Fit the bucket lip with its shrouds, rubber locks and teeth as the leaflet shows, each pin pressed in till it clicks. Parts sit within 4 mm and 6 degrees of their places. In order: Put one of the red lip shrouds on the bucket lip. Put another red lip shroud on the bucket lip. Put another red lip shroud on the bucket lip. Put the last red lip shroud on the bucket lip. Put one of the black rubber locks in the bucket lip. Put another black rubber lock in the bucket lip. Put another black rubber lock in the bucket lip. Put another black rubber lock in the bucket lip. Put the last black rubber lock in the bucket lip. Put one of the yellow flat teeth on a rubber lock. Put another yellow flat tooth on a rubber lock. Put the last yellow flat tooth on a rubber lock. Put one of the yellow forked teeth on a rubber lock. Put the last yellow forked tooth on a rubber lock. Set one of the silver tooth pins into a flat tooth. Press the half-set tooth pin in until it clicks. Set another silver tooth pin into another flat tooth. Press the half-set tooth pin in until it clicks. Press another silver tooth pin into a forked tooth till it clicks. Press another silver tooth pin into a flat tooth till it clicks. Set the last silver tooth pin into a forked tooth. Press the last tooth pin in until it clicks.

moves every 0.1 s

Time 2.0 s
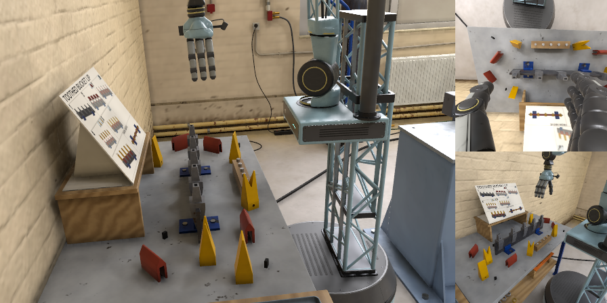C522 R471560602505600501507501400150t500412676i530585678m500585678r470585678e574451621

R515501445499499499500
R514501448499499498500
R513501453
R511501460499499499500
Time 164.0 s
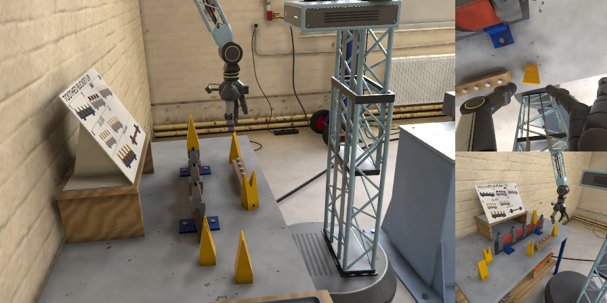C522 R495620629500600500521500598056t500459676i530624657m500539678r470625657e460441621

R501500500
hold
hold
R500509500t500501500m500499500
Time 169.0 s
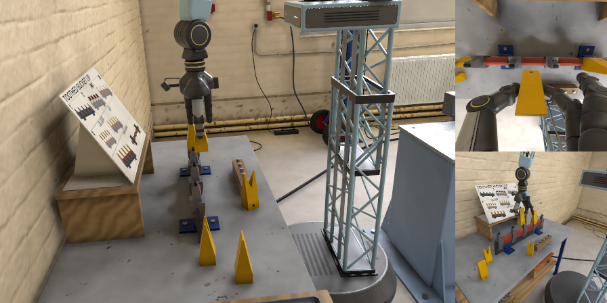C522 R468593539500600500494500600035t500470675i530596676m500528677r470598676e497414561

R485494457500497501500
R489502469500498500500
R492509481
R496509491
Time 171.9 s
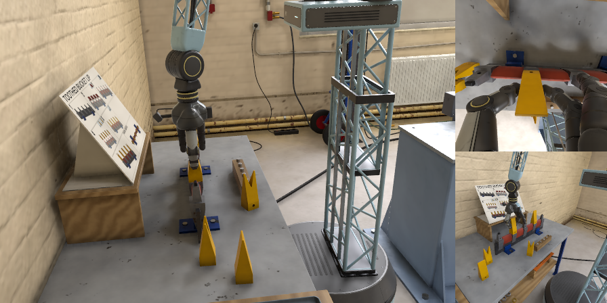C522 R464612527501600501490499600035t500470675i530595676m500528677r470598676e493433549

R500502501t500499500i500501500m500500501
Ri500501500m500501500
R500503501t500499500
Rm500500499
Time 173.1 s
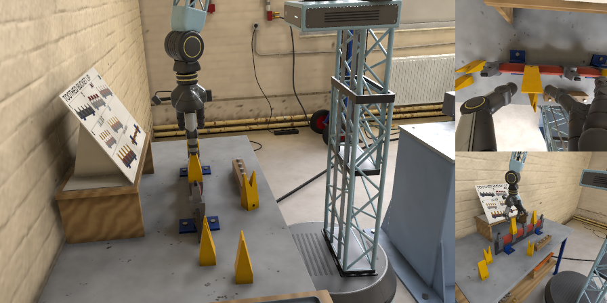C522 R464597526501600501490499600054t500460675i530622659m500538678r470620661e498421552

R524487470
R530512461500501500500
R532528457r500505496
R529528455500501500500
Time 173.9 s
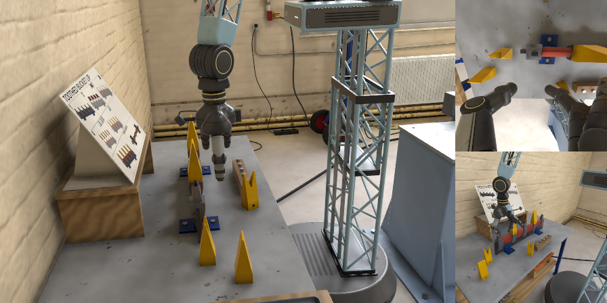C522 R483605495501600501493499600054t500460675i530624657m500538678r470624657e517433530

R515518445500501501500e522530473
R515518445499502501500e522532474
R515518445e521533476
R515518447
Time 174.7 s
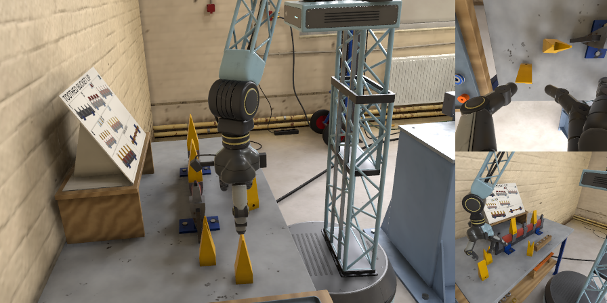C522 R495619453500600501497499600054t500460675i530624657m500538678r470625657e533459513

R504503488
R501501496
hold
hold
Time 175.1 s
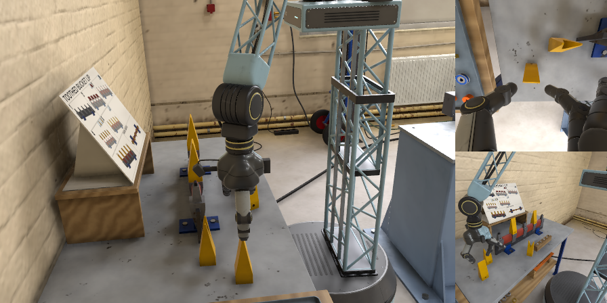C522 R496620449500600500497500600054t500460675i530624657m500538678r470625657e534461511

hold
R500509501
R499519501
R500531501
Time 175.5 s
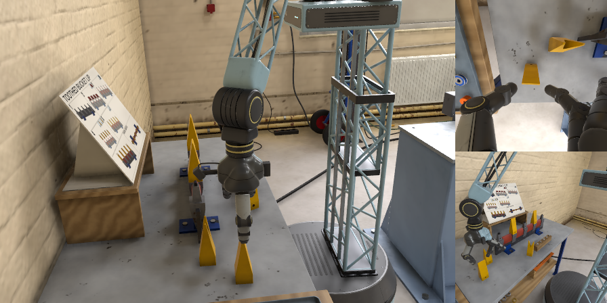C522 R496624450500600500497500600054t500460675i530624657m500538678r470625657e534464511

R500535499
R500537500
R500534500
R500528501
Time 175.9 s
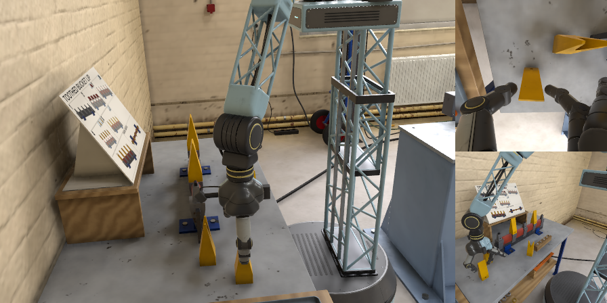C522 R496638449500600501497499600054t500460675i530624657m500538678r470625657e533477510

R500520501
R500510500
hold
hold
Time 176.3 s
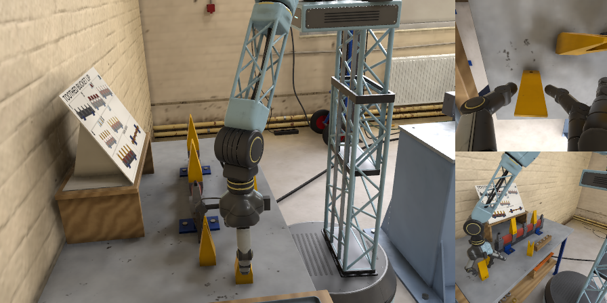C522 R496643449500600500497500600054t500460675i530624657m500538678r470625657e533482510

hold
hold
Rt500503500m500497500
Rt500504500m500496500
Rt500504500m500496500
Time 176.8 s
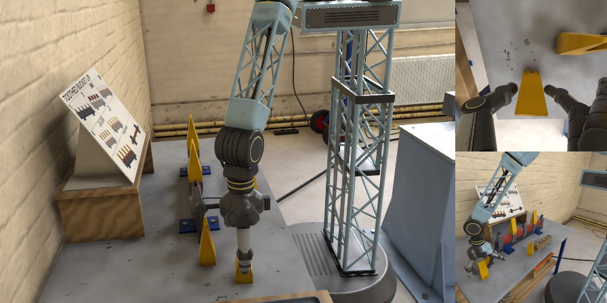C522 R496643449500600500497500600051t500462675i530624657m500536678r470625657e533482510

Rt500504500m500496500
Rt500504500m500496500
Rt500504500m500496500
Rt500504500m500496500
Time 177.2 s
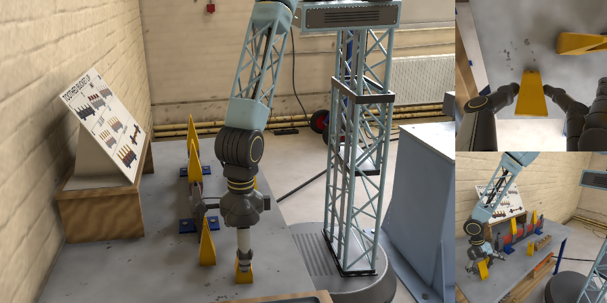C522 R496643449500600500497500600042t500466675i530624657m500531678r470625657e533482510

Rt500504500m500496500
Rt500500501m500499500
Rt500509497i500497503m500484495r500496503
Rt500520493i500493506m500469488r500493506
Rt500527490i500493506m500460482r500493506
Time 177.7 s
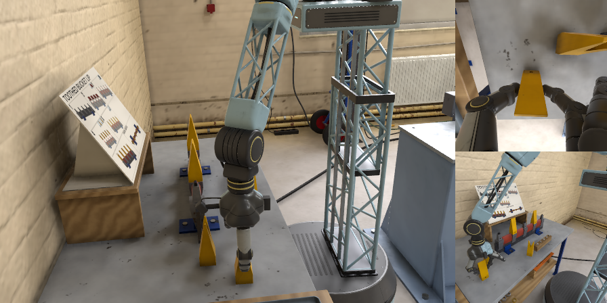C522 R496643449500600500497500600036t500469675i530620661m500528677r470620661e533482510

R499495501i500492506r500492506
R499487503t500527490i500492506m500460482r500492506
R498478510i500492506r500492506
R497472521i500492505r500492505
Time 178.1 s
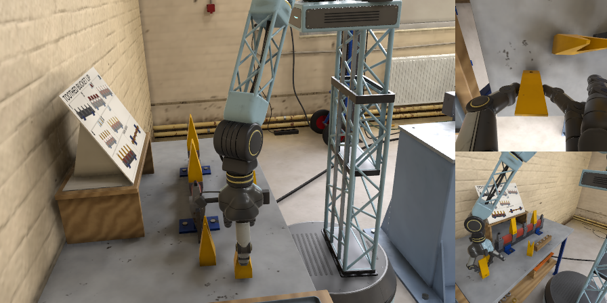C522 R496639452500600500497500600035t500470675i530611668m500528677r470611668e532478510

R494471535i500492505r500492505e486455511
R491476548i500494504r500492505
R489482556i500493504r500492505
R489487559
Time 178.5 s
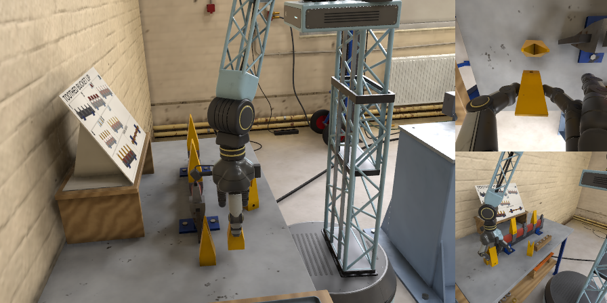C522 R492631471500600499497501600035t500470675i530602673m500528677r470601674e526462515

R490486559i500498501
R490484559i500498501r500499500
R490481559
R490477557
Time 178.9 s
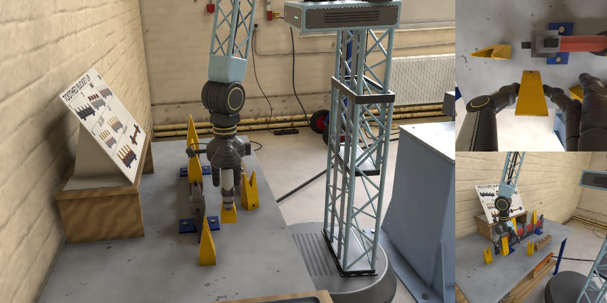C522 R488626494500600499497501600035t500470675i530600675m500528677r470599675e516449523

R491474555i500498500r500497501
R491473554
R491473555i500498501r500496501
R490472555i500497501
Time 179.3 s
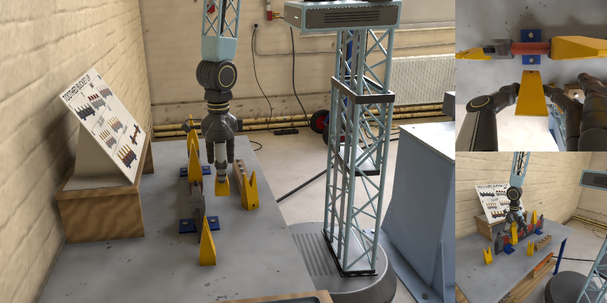C522 R484616516500600499497501600035t500470675i530597675m500528677r470595676e507436535

R491472555
R491472555
R488472554
R484471552501498499500
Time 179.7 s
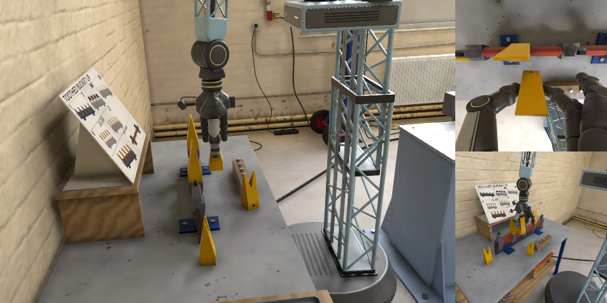C522 R479605537500600499497501600035t500470675i530594676m500528677r470594676e499424550

R477470548500497500500e481474546
R470470543500497500500
R466473538500497500500
R468480533501497499500
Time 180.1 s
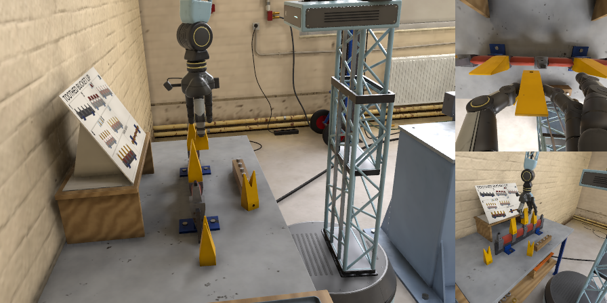C522 R467595554500600499492501600035t500470675i530594676m500528677r470594676e491414568

R475491525
R483503516501499500500
R490508508
hold
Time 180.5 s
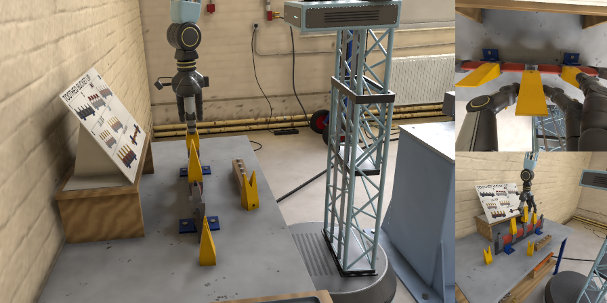C522 R461597560500600500491500600035t500470675i530594676m500528677r470594676e487415574

hold
hold
hold
R500501500
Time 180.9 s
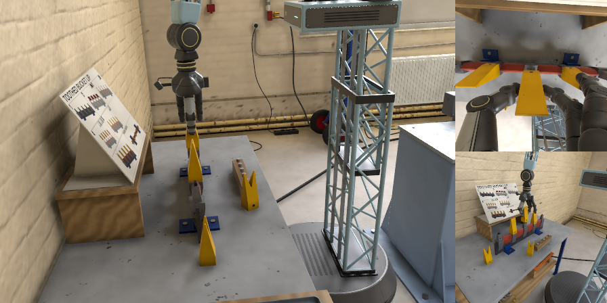C522 R461597560500600500491500600035t500470675i530594676m500528677r470594676e486416574

R500505500
R501506500500500501500
R501504500
R501503501
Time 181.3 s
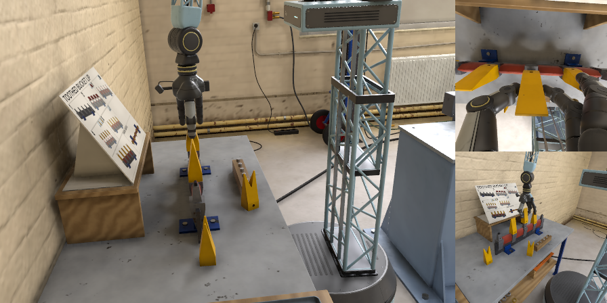C522 R461600560499600500491499600035t500470675i530594676m500528677r470594676e486418572

R500504501
R499508501
R500511500
R501513500
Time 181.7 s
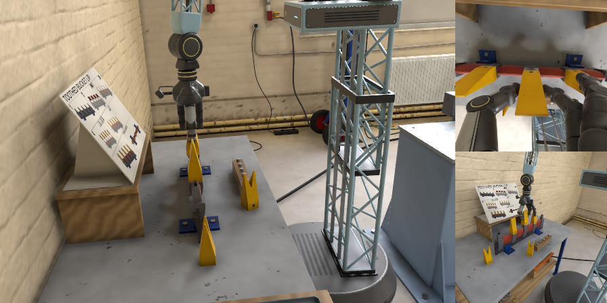C522 R461605560499600500491499600035t500470675i530594676m500528677r470594676e484422571

R501513500
R500512501
R501510501
R500507500
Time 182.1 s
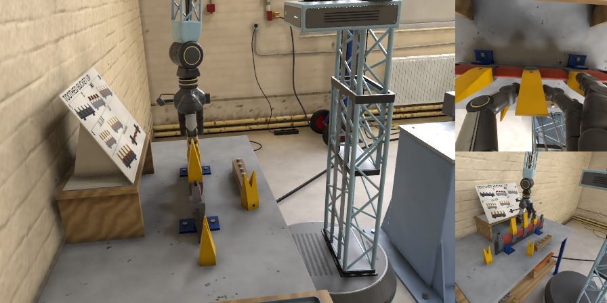C522 R461610560499600500491499600035t500470675i530594676m500528677r470594676e481427570

R500504500
R500502500
R501500501
hold
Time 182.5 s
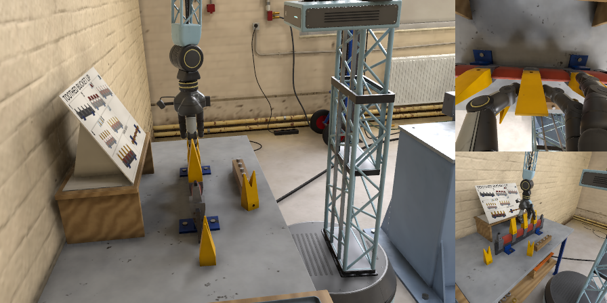C522 R461612560499600500491499600035t500470675i530594676m500528677r470594676e481429569

hold
R500498500
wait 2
R500500500t500514496m500479493
R500501500t500499500m500499500
Rm500501500
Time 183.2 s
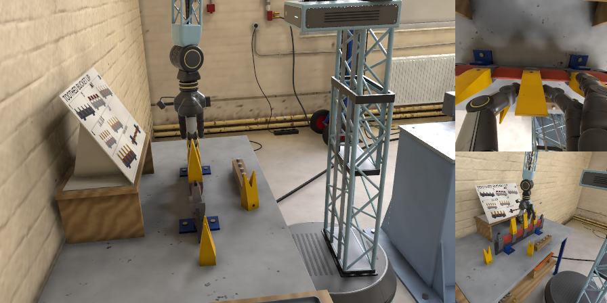C522 R461612560499600501491499600037t500469675i530594676m500529678r470594676e481429569

R500502501
Rt500499500
R500502501i500502499m500501500r500502499
Rt500495500i500504498m500505500r500504498
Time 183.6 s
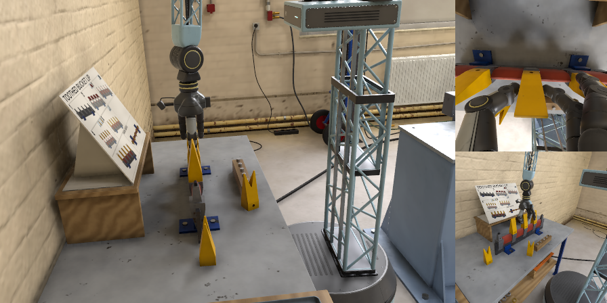C522 R461613560499600500491499600040t500467675i530595676m500531678r470594676e480430569

R500498500t500492500i500515492m500508500r500514493
R501489500t500492500i500517491m500506500r500522488
R501479500t500496500i500520487r500520488
R501468500t500499500i500516489r500514490
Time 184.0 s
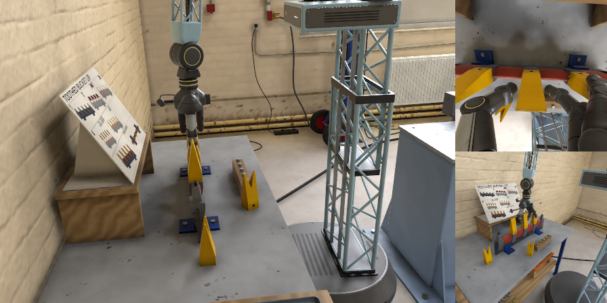C522 R461609560499600500491500600054t500460675i530613666m500537678r470615665e482426570

R501461501500501500500i500511491r500509493
R505460501500506500500i500506495r500506495
R511466501500512499500
R521488501500517499500
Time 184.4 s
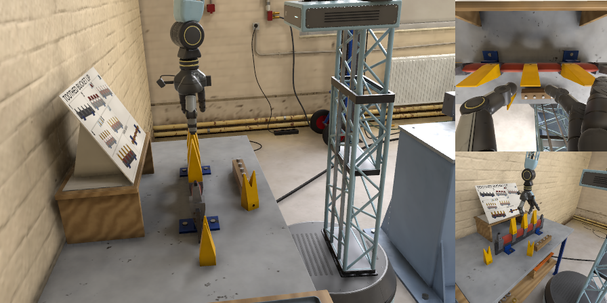C522 R463594560499600500499500600055t500460675i530621660m500538678r470624658e489413573

R529510502500519499500i500505496
R536528503500520500500
R537533503500521500500i500503497
R539536504500521500500r500500499
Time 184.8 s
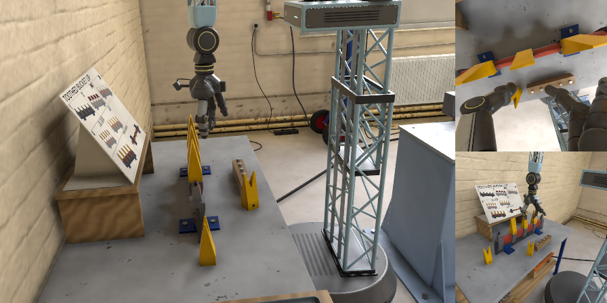C522 R476602561499600500526500597055t500460675i530625657m500538678r470624657e489418567

R539535504500521500500
R540533502500520500500r500501499e487532489
R540529498499520500500e490531488
R538522489499521500500e496525485
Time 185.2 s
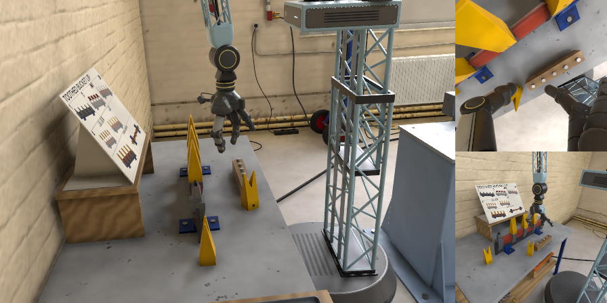C522 R491615562499600500553500585055t500460675i530625657m500538678r470625656e484431562

R533514480499521500500
R525508467500520500500
R517505459500520499500
R511503456500518499500e520502474
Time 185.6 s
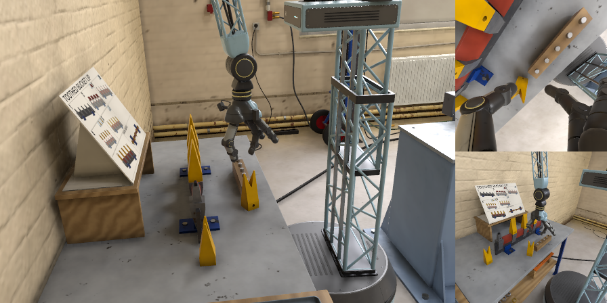C522 R502620550500600500575500566055t500460675i530625656m500538678r470625657e488436553

R507502461500516500500e517502479
R505501470500512500500
R503501478499508500500
R502501488499504500500
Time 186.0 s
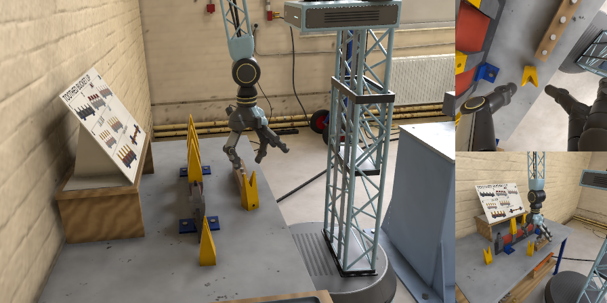C522 R505620537500600500586500551055t500460675i530625657m500538678r470625657e495436545

R500500496
hold
hold
hold
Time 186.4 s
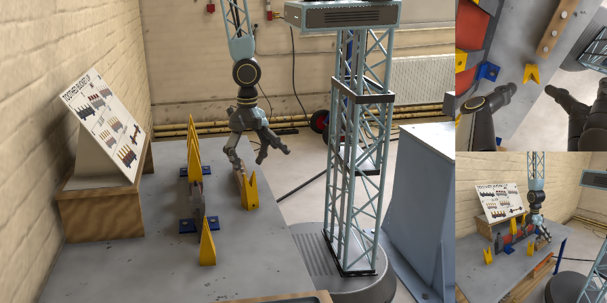C522 R505620536500600499587501550055t500460675i530625657m500538678r470625657e495436545

R500509500
R501519500500501500500
R502530500500502500500
R501535499500502500500
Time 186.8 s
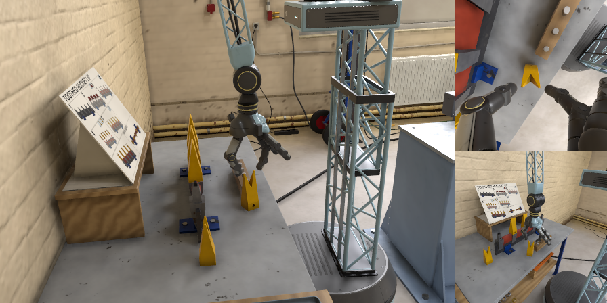C522 R505627536500600499587500549055t500460675i530625656m500538678r470625657e492443545

R500537500
R500535500
R501528500500500500500
R501520500
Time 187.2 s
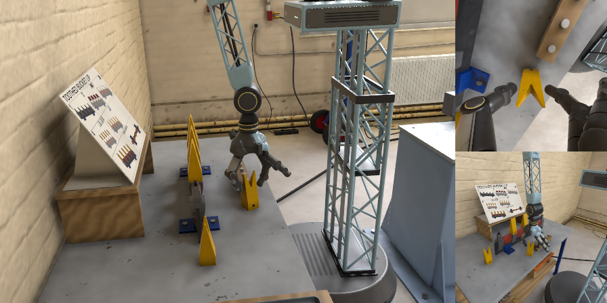C522 R505641536500600500588500548055t500460675i530625656m500538678r470625657e487458544

R500510500
hold
hold
hold
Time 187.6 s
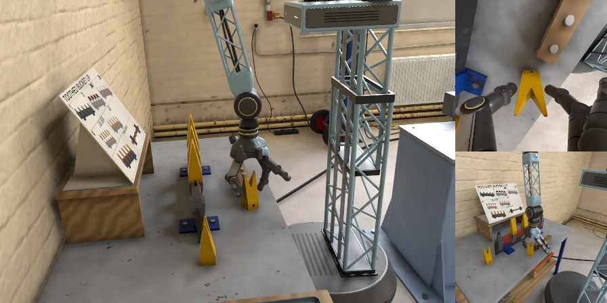C522 R505644535500600500588500548055t500460675i530625656m500538678r470625657e486461544

hold
Rt500503500m500497500
Rt500504500m500495500
Rt500504500
Rt500504500m500496500
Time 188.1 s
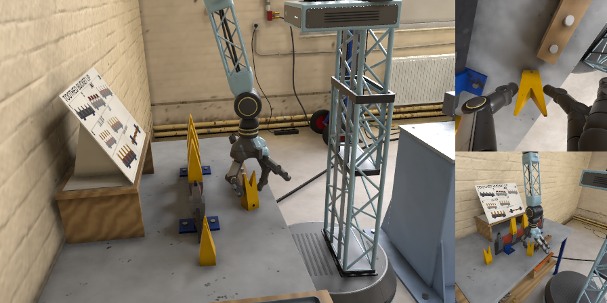C522 R505643536500600500588500548048t500463675i530625656m500534678r470625657e486461544

Rt500504500m500496500
Rt500504500m500496500
Rt500504500m500496500
Rt500504500m500496500
Ri500499501m500494498r500499501
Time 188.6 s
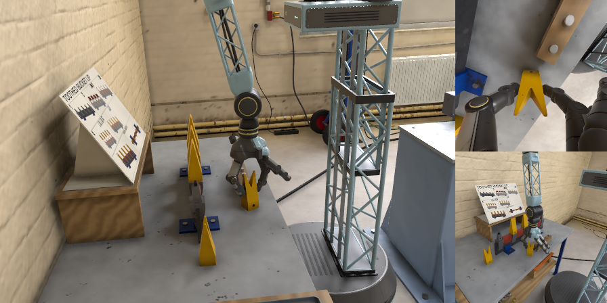C522 R505643536500600500588500548039t500467676i530625656m500529678r470625657e486461544

Rt500514496i500494505m500478493r500494505
Rt500523492i500493506m500464485r500493506
Rt500526490i500492506m500461482r500492506
R499496501t500528490i500492506m500460482r500492506
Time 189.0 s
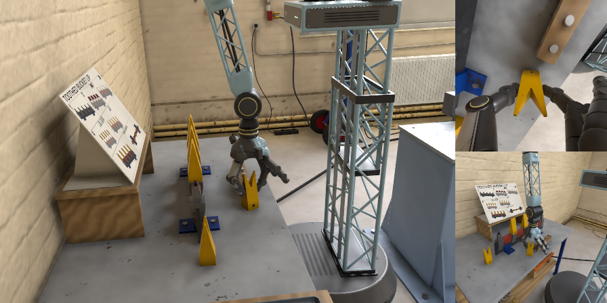C522 R505644536500600500588500548035t500469675i530617663m500527677r470617663e486461544

R499488502i500492506r500492506
R497478504500499500500i500492505r500492505
R495468508500496500500i500492505r500492505e506466505
R490460515500492500500t500526490i500492505m500459481r500492505e506460510
